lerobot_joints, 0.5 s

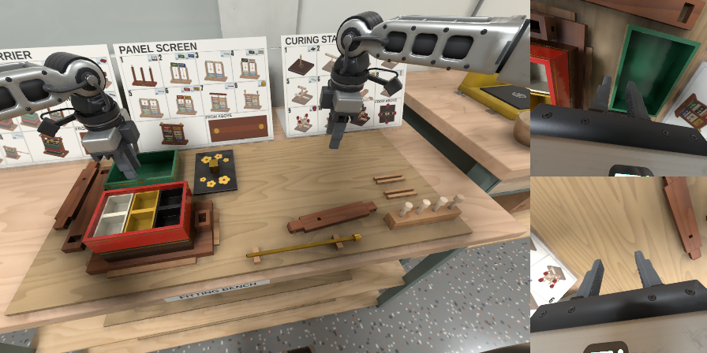R joints 101 42 -105 81 -81 84 -38, 522 -249 134, 0 0 -100, -97 25 0, 50. L joints 92 37 -99 77 -86 84 -52, 532 221 95, -1 -1 -100, 100 -1 -1, 24. Torso joints 373. Base. Head -10 46. Camera 119 -14 448, 68 -12 -72, -17 -98 0
{"right_j1.pos": 101.2, "right_j2.pos": 42.0, "right_j3.pos": -104.6, "right_j4.pos": 80.7, "right_j5.pos": -80.7, "right_j6.pos": 84.4, "right_j7.pos": -38.0, "right_grip.pos": 45, "left_j1.pos": 92.5, "left_j2.pos": 37.3, "left_j3.pos": -98.8, "left_j4.pos": 76.6, "left_j5.pos": -85.8, "left_j6.pos": 83.6, "left_j7.pos": -51.6, "left_grip.pos": 22, "t1.pos": 373.4, "forward.pos": 0.0, "left.pos": 0.0, "turn_left.pos": 0.0, "pan.pos": -10.0, "tilt.pos": 46.0}

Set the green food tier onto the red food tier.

{"right_j1.pos": 101.2, "right_j2.pos": 42.0, "right_j3.pos": -104.6, "right_j4.pos": 80.7, "right_j5.pos": -80.6, "right_j6.pos": 84.5, "right_j7.pos": -38.1, "right_grip.pos": 45, "left_j1.pos": 90.5, "left_j2.pos": 36.7, "left_j3.pos": -100.8, "left_j4.pos": 76.4, "left_j5.pos": -87.0, "left_j6.pos": 80.3, "left_j7.pos": -50.6, "left_grip.pos": 22, "t1.pos": 372.5, "forward.pos": 0.0, "left.pos": 0.1, "turn_left.pos": 0.0, "pan.pos": -10.1, "tilt.pos": 46.0}
